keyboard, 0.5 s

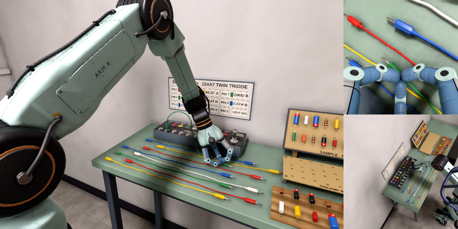R 175 421 620, 40 88 -25, -75 47 47, 5, tips 0 -10 130, 8 5 134, -11 6 133. Base. Camera 428, -1 34 94, 100 3 0

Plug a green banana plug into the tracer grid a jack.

> x2 thumb 0 2 0
